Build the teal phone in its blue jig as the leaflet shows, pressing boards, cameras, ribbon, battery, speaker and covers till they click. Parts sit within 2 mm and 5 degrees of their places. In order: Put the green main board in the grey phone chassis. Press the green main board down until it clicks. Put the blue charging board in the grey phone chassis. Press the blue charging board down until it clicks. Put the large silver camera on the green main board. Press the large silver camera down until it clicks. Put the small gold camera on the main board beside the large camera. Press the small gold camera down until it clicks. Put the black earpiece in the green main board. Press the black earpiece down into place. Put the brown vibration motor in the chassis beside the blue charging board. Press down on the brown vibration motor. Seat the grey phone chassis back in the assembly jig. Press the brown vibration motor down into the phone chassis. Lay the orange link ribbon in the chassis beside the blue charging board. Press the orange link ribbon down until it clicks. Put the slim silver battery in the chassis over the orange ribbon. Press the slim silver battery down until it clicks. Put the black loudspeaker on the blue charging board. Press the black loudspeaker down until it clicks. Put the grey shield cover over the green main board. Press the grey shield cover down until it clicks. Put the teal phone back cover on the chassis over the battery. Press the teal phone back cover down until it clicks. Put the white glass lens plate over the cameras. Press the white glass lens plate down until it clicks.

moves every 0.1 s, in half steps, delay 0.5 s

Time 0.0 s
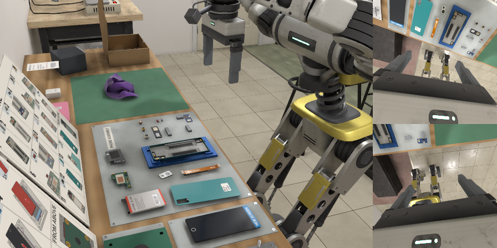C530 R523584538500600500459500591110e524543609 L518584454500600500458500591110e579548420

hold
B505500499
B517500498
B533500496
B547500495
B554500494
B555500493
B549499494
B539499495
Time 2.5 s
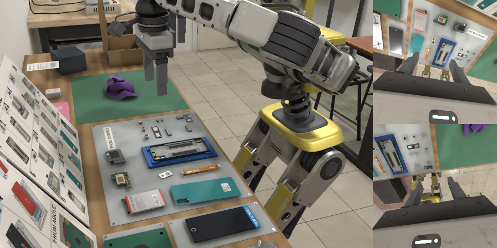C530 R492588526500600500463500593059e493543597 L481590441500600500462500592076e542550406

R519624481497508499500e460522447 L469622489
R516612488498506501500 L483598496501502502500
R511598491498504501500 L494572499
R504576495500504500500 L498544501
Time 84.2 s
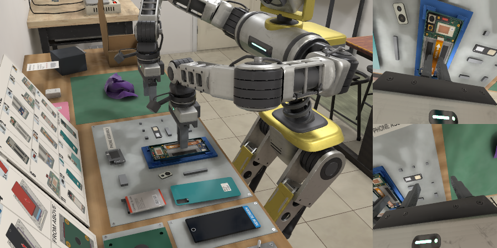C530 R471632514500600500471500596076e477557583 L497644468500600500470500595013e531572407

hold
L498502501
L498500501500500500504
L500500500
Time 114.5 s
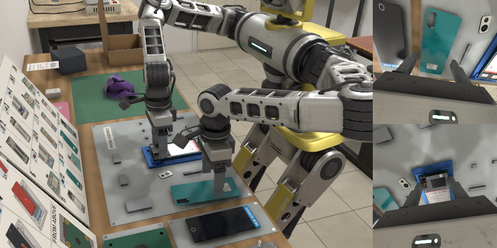C530 R481645463500600500470500595066e476566531 L514643425500600500476500597081e572573384

hold
hold
R500498500
hold
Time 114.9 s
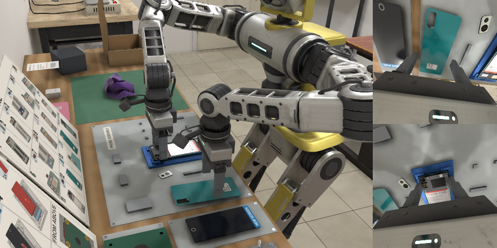C530 R481645463500600500470500595066e476567531 L514643425500600500476500597081e572573384

hold
R500498500
hold
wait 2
R500500500500500500460
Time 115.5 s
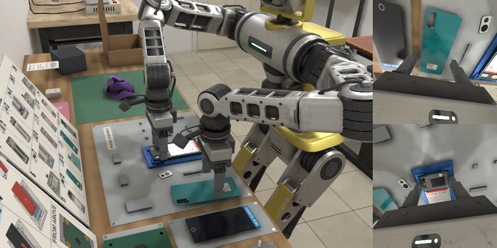C530 R481645463500600500470500595070e476567531 L514643425500600500476500597081e572573384

R500500500500500500460
R500500500500500500460
R500500500500500500466
hold
hold
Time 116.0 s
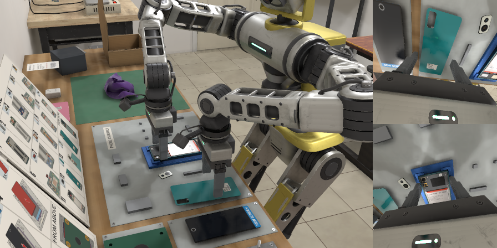C530 R481645463500600500470500595070e476567531 L514643425500600500476500597081e572573384

R499502498
R499508498
R500512500
R498516501
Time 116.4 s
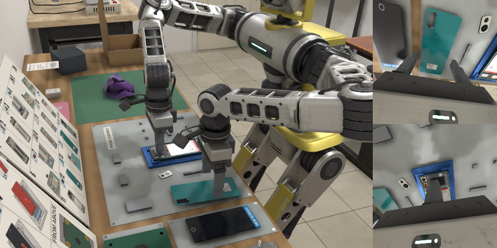C530 R481645463500600500470500595000e476567531 L514643425500600500476500597081e572573384

R498522501
R498526501
R500526500
hold
hold
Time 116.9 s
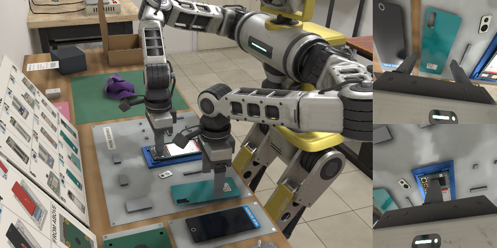C530 R481645463500600500470500595000e476567531 L514643426500600500476500597081e572573384

hold
R498510501e502496496
R498494501 L499502498
R499482503 L499508498
R501470506 L499512498
R502456522 L499518498
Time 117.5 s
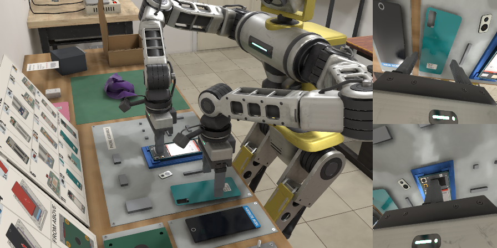C530 R481646463500600500470500595000e476567531 L515643426500600500476500597081e572573384

R502444546500500500540 L500520500
R505450580 L501516502
R508468608 L500510500
R511486627e494474619
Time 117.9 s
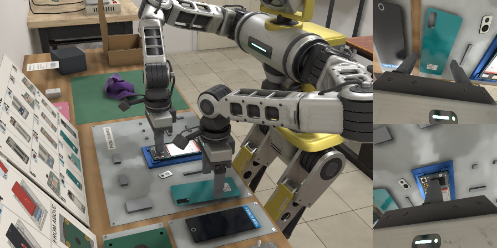C530 R481644463500600500470500595000e476565531 L514644425500600500476500597081e572573384

R512498636e502482628 L500500500500500500488
R512502632e510494626
R509502617e515504615
R506502586e516506587
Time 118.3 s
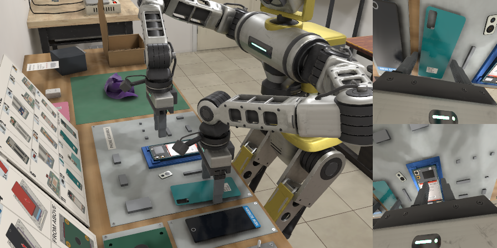C530 R481634473500600500470500595040e475558542 L514648425500600500476499597081e571575384

R504500556
R502502529 L500502500
R500502512
hold
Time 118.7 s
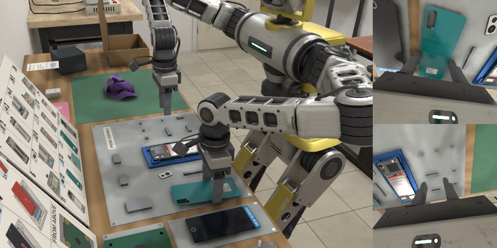C530 R484632500499600499470501595040e475555569 L514648425500600500476499597071e571575384

R500500500
hold
hold
L500492500
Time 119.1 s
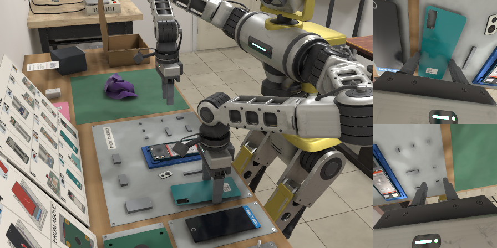C530 R485632514500600500470500595040e478556582 L514648425500600500476500597071e571575384

L498482501
L497470507
L493464516
L485472540500498500500
L475488565499496498500
L464498593499496498500
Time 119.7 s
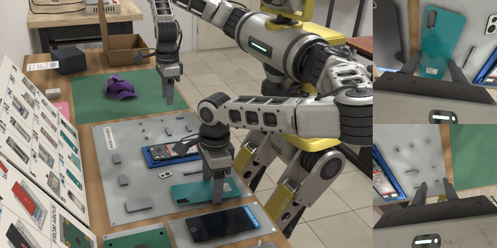C530 R485632514500600500470500595040e478556582 L514648425500600500476500597071e571575384

L455500613500496500500e387480554
L455500620501496502500e389482564
L456500615501496502500e400490570
L465504595500496500500e418500565
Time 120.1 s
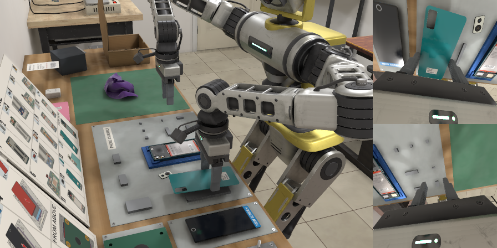C530 R485632514500600500470500595040e478556582 L513641429500600500476500597071e568572385

L473508571500496500500e441502553
L485512540e469506529
L493512519e485506514
L499510506
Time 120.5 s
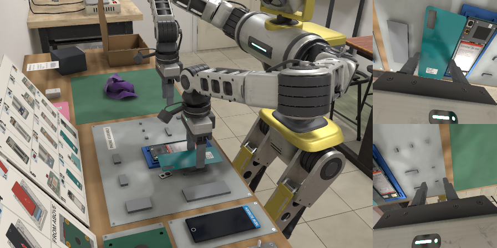C530 R485632514500600500470500595040e478556582 L504641452500600500473500596071e546568396

hold
L499502498
hold
hold
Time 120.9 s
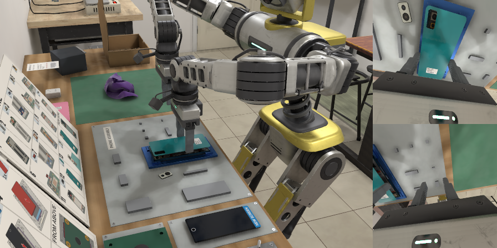C530 R485632514500600500470500595040e478556582 L498643467500600499470501595071e532569407

L502500499500498500500
hold
L500500500
hold
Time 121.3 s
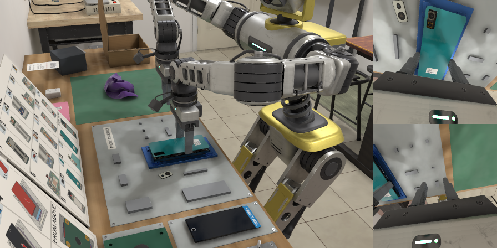C530 R485632514500600500470500595040e478556582 L498644468500600500470500596071e531569408

hold
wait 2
L500502500
L500504500
L500506500
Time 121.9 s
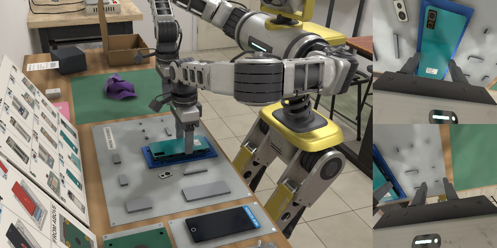C530 R485632514500600500470500595040e478556582 L498644468500600500470500595071e531569408

L500506500
L500506500
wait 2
L500500500500500500504
hold
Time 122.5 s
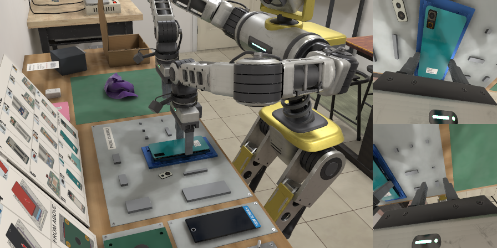C530 R485632514500600500470500595040e478556582 L498645468500600500470500595071e531570408

hold
hold
hold
L500498500
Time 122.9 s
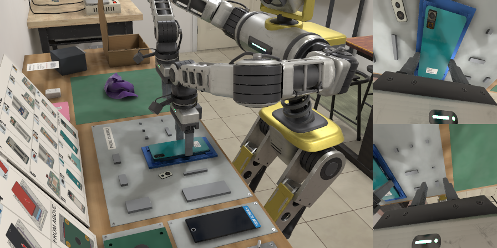C530 R485632514500600500470500595040e478556582 L498645468500600500470500595071e531570408

L500496500
L500496500
L500496500
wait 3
L493500497500500500460
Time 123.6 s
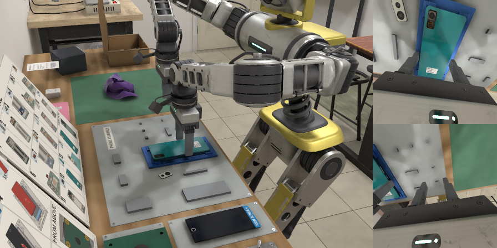C530 R485632514500600500470500595040e478556582 L498645468500600500470500595075e531570408

L485500495500500500460
L482500494500500500463
L485500495
L490500499
hold
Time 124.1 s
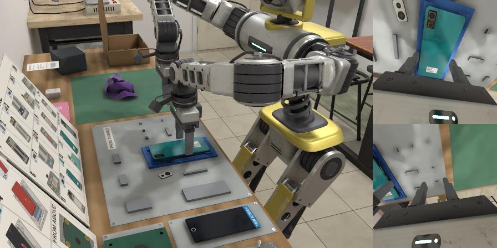C530 R485632514500600500470500595040e478556582 L498645468500600500470500595075e531570408

L500504500
L500508500
L500512500
L500516500
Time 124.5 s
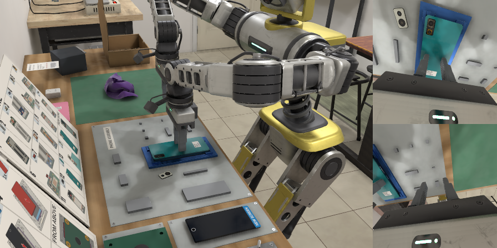C530 R485632514500600500470500595040e478556582 L494644467500600500470500595030e531570408

L500522500
L500524500
L500526500
L500524500
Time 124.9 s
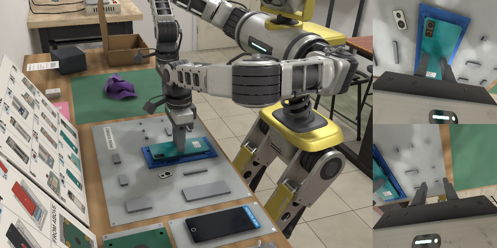C530 R485632514500600500470500595040e478556582 L494645467500600500470500595030e531571408

hold
hold
L500508500
L500496500
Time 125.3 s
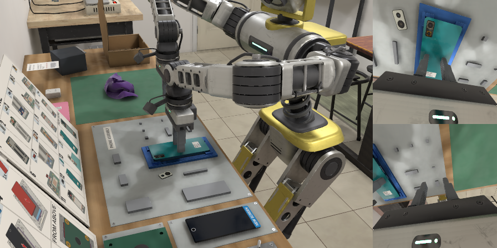C530 R485632514500600500470500595040e478556582 L494645467500600500470500595030e530571408

L499490498
L497486495501498502500
L494484483501492502500
L488484465500488500500
L482488445500484500500
L477496429500482500500e530496472
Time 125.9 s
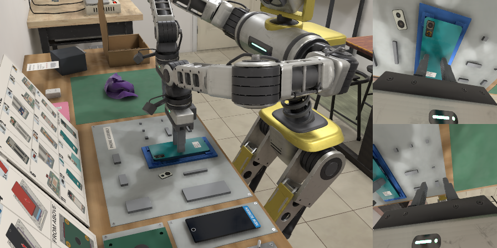C530 R485633514500600500470500595040e478556582 L494645467500600500470500595030e530571408

L475500422500480500500
L474500424500478500500
L480506442500480500500
L486512459500484500500
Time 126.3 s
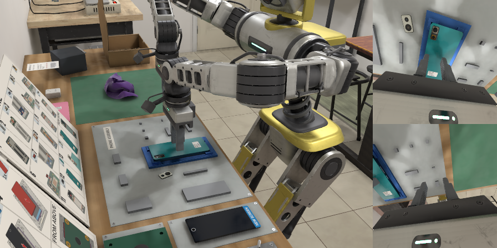C530 R485632514500600500470500595040e478556582 L493642463500600500465500594030e533570406

L493516478500488500500
L497516492500492500500
L499512498
L500508500
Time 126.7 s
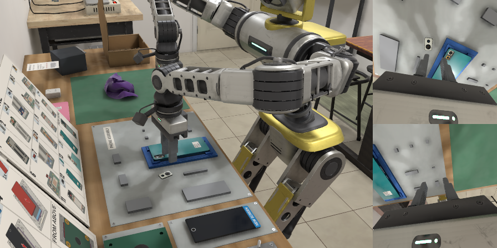C530 R485632514500600500470500595040e478556582 L488641448500600500452500588030e539570400

hold
hold
hold
hold
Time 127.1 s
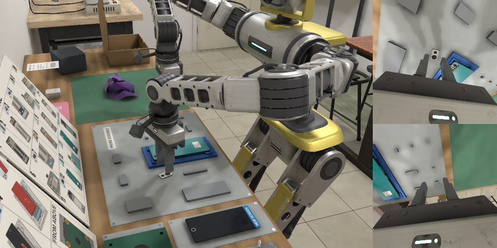C530 R485632514500600500470500595040e478556582 L486644442500600501444499583030e541572398

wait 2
L500502500
L500508500
L500514500
L500518500
L500520500
L500516500
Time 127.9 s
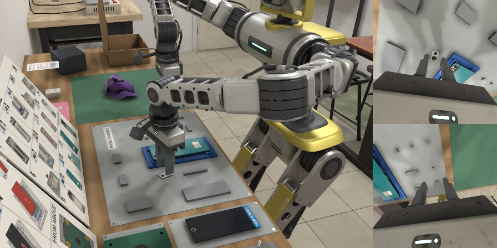C530 R485632514500600500470500595040e478556582 L486645442500600500443499582030e541572398

L500510500
hold
hold
L500502500500500500488
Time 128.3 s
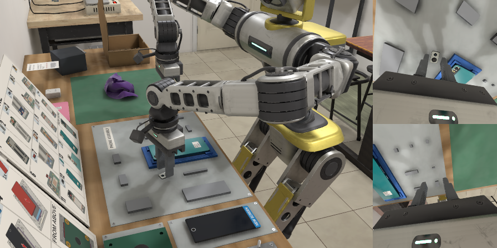C530 R485632514500600500470500595040e478556582 L486648442500600501443499582030e540573398

hold
hold
hold
L498502501500500500500
